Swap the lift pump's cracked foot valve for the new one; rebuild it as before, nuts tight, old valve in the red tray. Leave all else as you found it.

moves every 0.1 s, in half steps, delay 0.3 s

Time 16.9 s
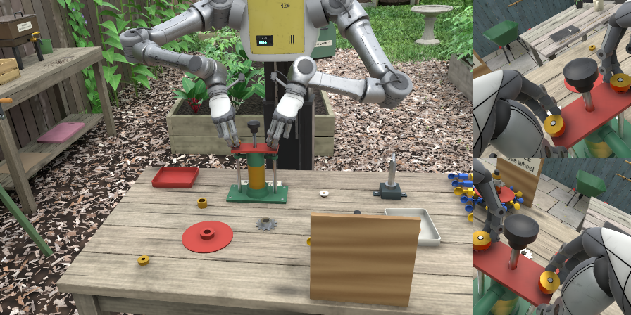C526 R489637561524597498494499400039t515527634i525585637m505580636r489543571e408569632 L521637556477597507532501595041t515473634i528417636m507415638r489457571e628615597

R423500500 L425498519i500499500m500497501
R418500502i500501500 L430496525
R445500534t502513499 L461500549t502487499e475514503
R487502572t501509499 L506500572t502488499e516518521
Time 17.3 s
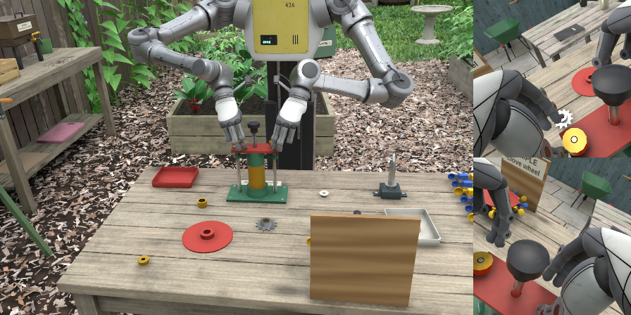C526 R494637552524597499496500400031t515527634i525573635m507574635r489543571e411569629 L523637546477597508531500595030t515473634i525427635m507427635r489457571e622614593

R532496560t500502500 L547498551t500497500e544510524
R564492524t500499500 L565494508t500501500e552494514
R579494504 L574498484
R590496499i503498500 L576502479m497512497
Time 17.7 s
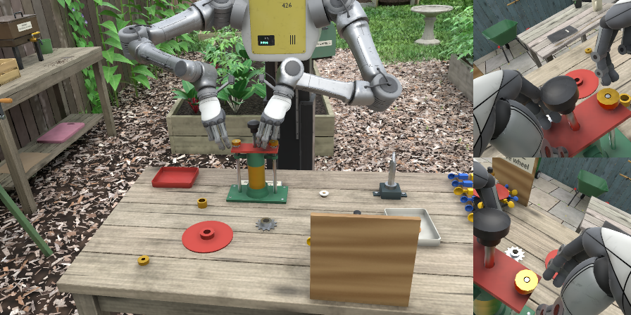C526 R481637560525597499496500400030t515528634i525574635m507574635r489543571e403567638 L513637556478597507531500595031t515472634i525426635m507425635r489457571e616617594

R569498469i502486499 L548502452m498516496
R536498440i501489499 L507500433i497512499m499509498
R480496461i501498500m501495499 L466494469i499506499m500501500
R444500508i500501500m500499500 L448496521i500501500m500497501
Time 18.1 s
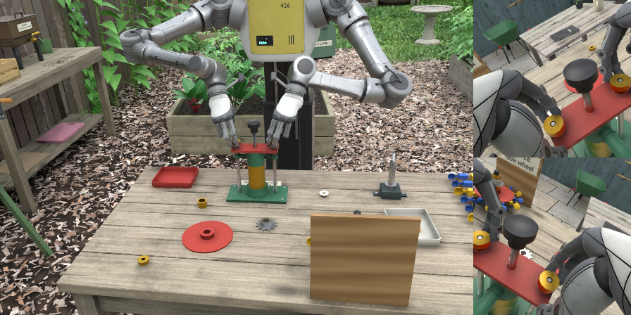C526 R491637561524597498494499400039t515527634i525581636m505583636r489543571e408570633 L523637555477597507532501595039t515473634i528415637m507421636r489457571e627615597

R451500527 L461498535i500499500
Ri500502500 L483496521
Ri500501500 Li500499500
hold
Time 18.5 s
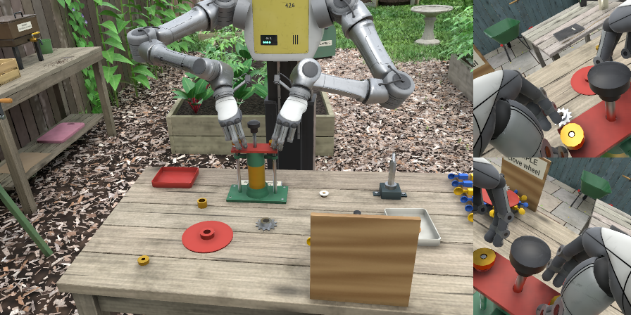C526 R494637554523597499496500400031t515527634i526573635m507574635r489543571e410569630 L523637548477597508531500595029t515473634i525427635m506428635r489457571e623615594

hold
hold
R471496485 L470498492e470492483
R449496475t500502500 L444498488
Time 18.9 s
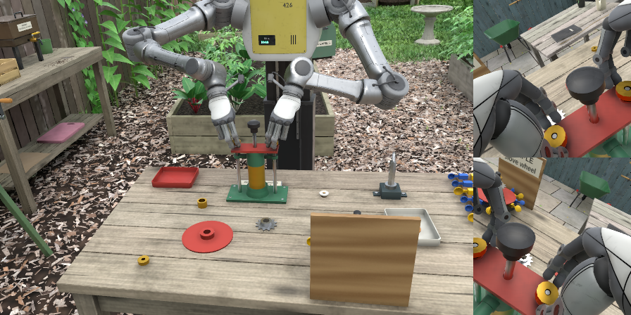C526 R489637557524597499496500400032t515526634i526575635m506574635r489543571e408569633 L519637552477597507531500595032t515473634i525426635m506425635r489457571e621616594

R457498517 L464498527
R489502569 L507498569t501495499
R529498564 L546498554t500499500
R560494526 L563496509
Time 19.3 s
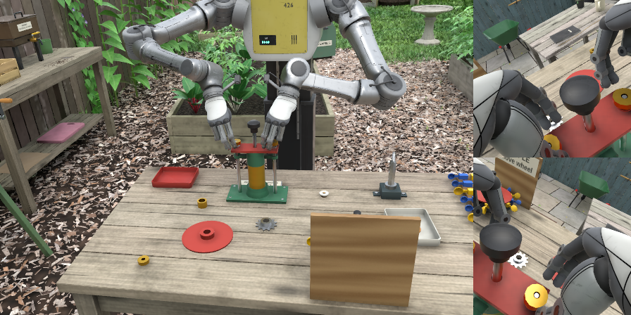C526 R484636554524597499496500400033t514525634i525575635m506574635r489543571e407567634 L514637550477597507531500595036t514477635i525426635m506425635r489457571e616615592

R579496504 L573500482e563482509
R590498499i504494500 L579502475m497513497
R568498467i503484499 L550502451m498518496
R534498439i500490498 L506500431i497511499m499508498
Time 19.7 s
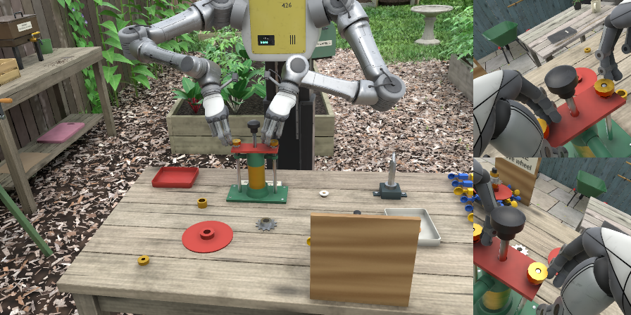C526 R484637563524597498495499400033t515527634i523578636m506574635r489543571e404568637 L516636559477597507532501595036t515473634i525426635m509417637r489457571e621618596

R476496447i500499500m501495499 L460494456i499505499m500499500
R437502482i499502500m500499499 L436496498i500501500
R423500500 L425498519i500499500
R418500502t500502500i500502500m500501500 L430496525
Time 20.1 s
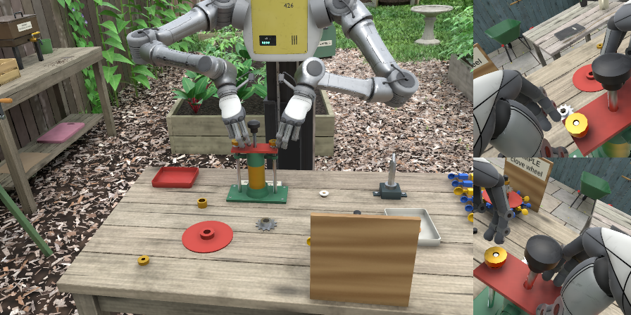C526 R497636557524597499496500400031t515527634i526573636m506576636r489543571e413570628 L527637550477597507531500595031t515473634i526424636m507428634r489457571e627613595

R441500534t502513499i500501500 L461500549t502487499e475512503
R482502572t502510499 L505502574t502488498
R532496560500498500500t500502499 L547500551t501497499
R565492523t500499500 L565494508t500501500
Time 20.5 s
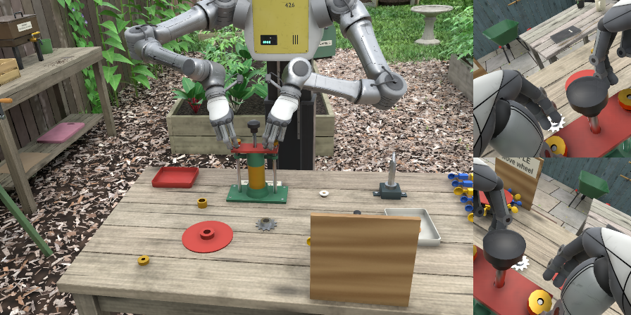C526 R485636554524597499496500400038t513520635i525574635m507574635r489543571e407568633 L515636550477597507531500595040t513482635i525426635m507426635r489457571e615615592

R579496504 L576498483
R590496501i504497500 L579500475m497511497
R567498469i503486499 L548500452m497516496
R533496437i501492499m501490498 L504498432i497512498e480474470
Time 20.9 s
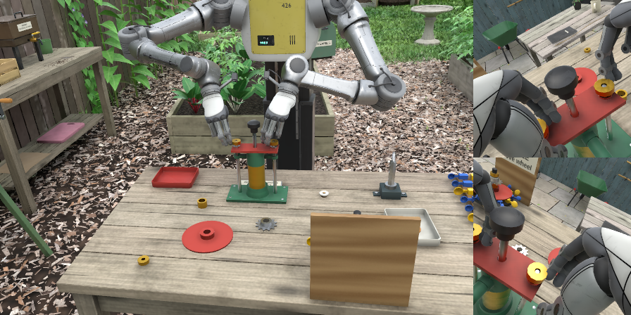C526 R484636563524597498495499400032t515528634i522577635m507575635r489543571e404568637 L517636558477597507532501595035t515472634i525425635m510415638r489457571e621617595

R476496447i500499500 L460494456i499505499m500501500e453484464
R437502482m500499500 L437498498i500501500m501498501
R423502500i499502500 L425500519i500499500
R419500501 L430496525
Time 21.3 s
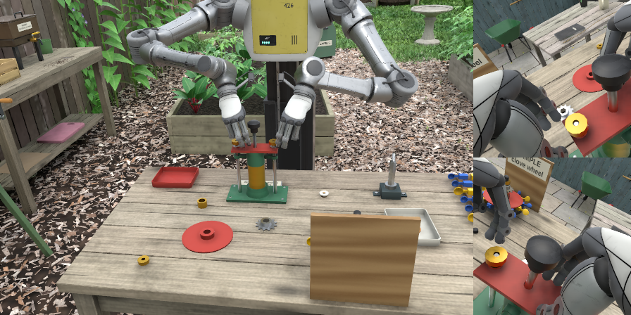C526 R498636555524597499497500400031t515527634i526573635m507575635r489543571e413570628 L527636548477597507531500595030t515473634i525425635m506428634r489457571e627613595

R443500535t502513499 L461500549t502488499i500499500
R485502573t501508499 L506502572t502488499m500499500
R532496560t500502500 L545498552t500497500
R564492524t500499500 L565494508t500501500e554490513
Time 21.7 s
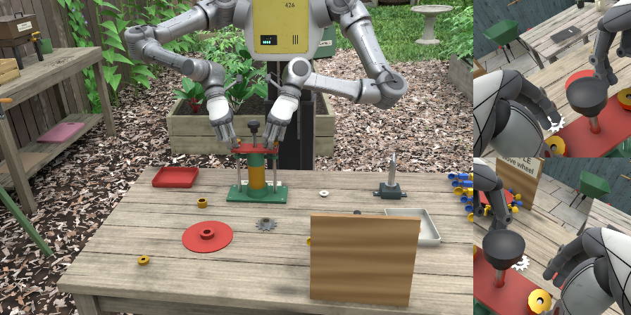C526 R485636554524597499496500400037t514521635i525575635m507574635r489543571e407568634 L515636550477597507531500595039t513481635i525426635m507426635r489457571e616614591

R579496504 L573498482e563480509
R589498502i502495500 L577500476m497512497
R563500469i501485499 L546500455m498516496
R524498436m501489498 L499498435i498511499m499505499
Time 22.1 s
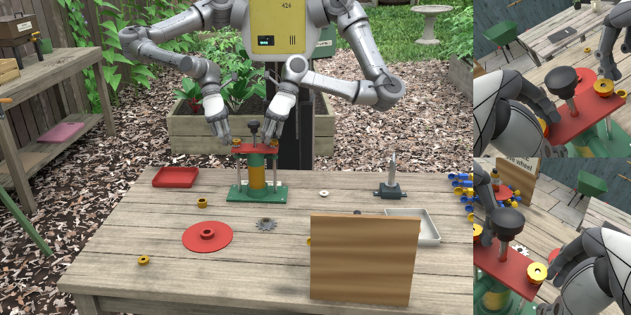C526 R484636563524597498495499400033t515528634i522579635m507574635r489543571e404568637 L517636558477597507532501595036t515472634i525425635m510415638r489457571e621617595

R473498446i501500500 L457496454i500504500m500499501
R439502482m500499500 L437498496i500501500
R426500501m500501500 L429498519i500499500
R421498501 L433496526i500499500e443506486
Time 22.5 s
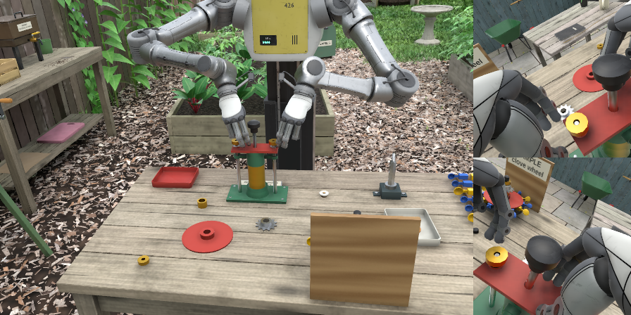C526 R497636555524597499497500400031t515527634i525573635m507575635r489543571e412570628 L527636548477597507531500595030t515473634i525425635m506428634r489457571e627613594

R449500534t502514499 L464500547t502486499e475512503
R488502571 L508502571t502491499e514520522
R532496556t500501500 L545498546t500498500
R557494509t500501500i500498500m500499500 L556494497i500501500m500502500
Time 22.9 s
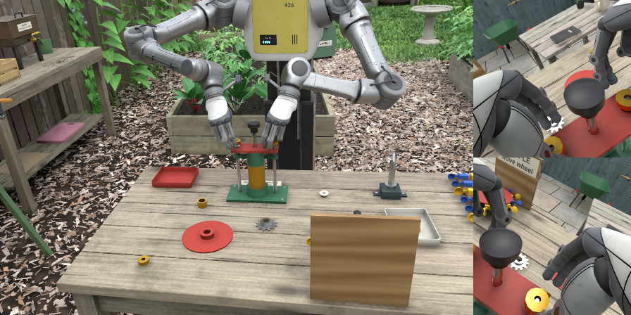C526 R487636554524597499496500400039t513519635i526574636m507574635r489543571e407568634 L516636549477597508531500595041t513483635i525426635m507426635r489457571e616614591

R551496477t501504500i500494500m500495500 L540498467t500497500i500504500m499507499
R530500475i501495499 L518500468i500504500m498506497
R508498488t501504500m499500500 L504498485t501496500i500499500
R500496500t500499500i500497499m499500500 L497494499t500500501i500498500m500497500
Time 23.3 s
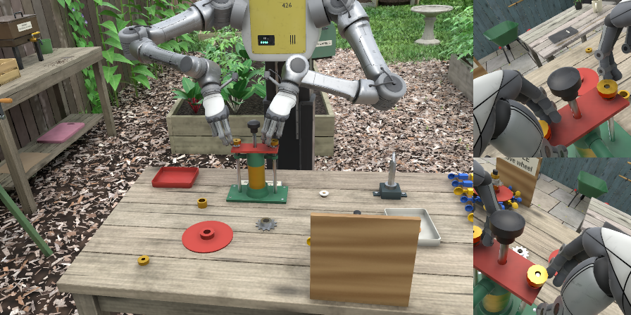C526 R485636561524597498496499400034t515528634i525582637m507575635r489543571e405569637 L517636557477597507531501595034t515472634i525426635m508417638r489457571e621616595

Rt501508498i499492499m500496499r500500499 Lt500495499i500503500m500505500r500500499
Rt501516495i499488498m500492497r500500497 Lt501492498i499507499m500508499r500500497
Rt501514496i499492499r500500497 Lt501490497i499507498m500508498r500500497
Rt501514496i499493498m500494498r500500497 L502498499t500491498i499505499m500504499r500500497
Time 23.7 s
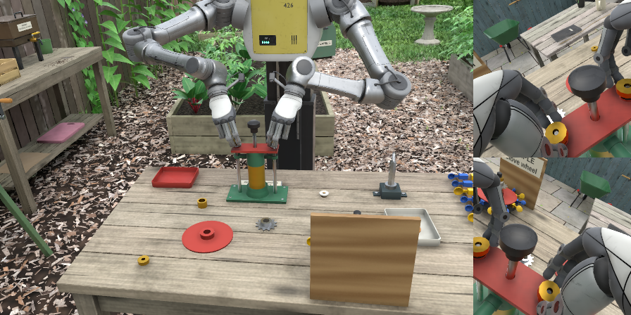C526 R489636558524597499497500400027t515531634i526575635m506572635r489543571e408569633 L520636552477597507531500595029t515469634i526426635m507423635r489457571e622615594

R501488502t501514496r500500497 L503488501t501489497m500504499r500500497
R501476502t501514496r500500497 L503476501t501486496i499505499m500505499r500500497
R501466502t501513496i499493498r500501497 L503468501t501484495i499507498m500506498r500499497
R503466501t501513496r500501497 L501466502t501483494i499508497m500507497r500499497
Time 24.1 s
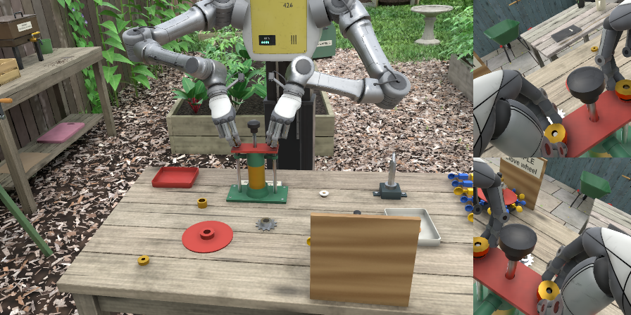C526 R489636558524597499497500400021t516532634i526570635m506570634r489543568e408569633 L520636552477597507531500595023t516468634i525430635m507429635r489457568e622615594

R503478501t501515496i499492498m500493498r500501497 L499476503t501482494i499509497m500508496r500499497
R502490504t501517494i499490497m500492497r500501497 Lt501481494i499511497m500510496r500499497
Rt501519494m500491497 Lt501481494
Rt501519494r500501499 Lt501481494m499510497r500499498
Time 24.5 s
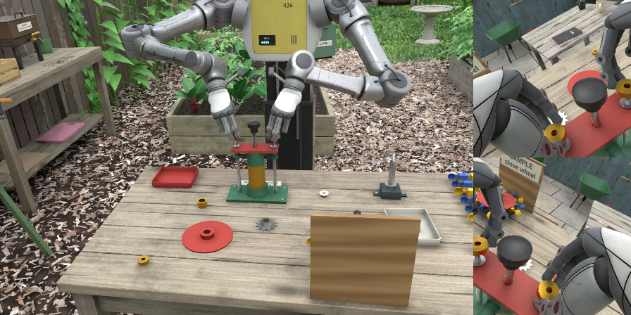C526 R489631558524597499497500400021t516533634i526571635m507570635r489544564e407566633 L520631552477597507531500595021t516467634i525430635m507428635r489456564e621613592

R501496502t501519494i498490497r500501499 L502496504t501481494r500499499
R500486504t501519494 L504488505t501481494
R497480508t501519494 L508480507t501481494r500499500
R489490520t501519494 L518490516t501480493
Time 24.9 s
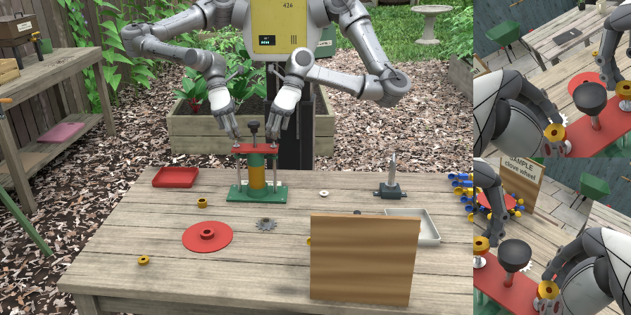C526 R489629558524597499497500400021t516533634i526570635m507570635r489546561e407565633 L520629552477597507531500595021t516467634i526431635m507429635r489454561e621612591

R478510534t501519494 L531510525t501480493
R468534552t501519494 L546536538t501481493e551516536
R460552562t501519494 L556552547497500499500t501481494
R457564570499500503500t501519494 L563562553t501481494
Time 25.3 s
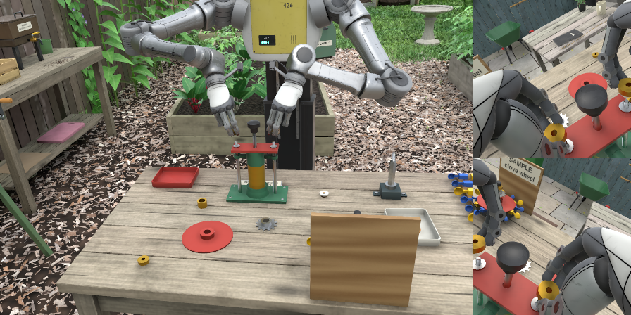C526 R488627559524597499497500400021t516533634i526571635m507570635r489546560e405564635 L521627553477597507531500595021t516467634i526431635m506429635r489453560e622612591

R457568570t501519494 L566570554498500501500t501481494
R460576566t501519494 L562578549498500501500t501481494
R463584559t501519494 L553584544t501481494
R470594544t501519494 L542594534499500498500t501480494e540522570
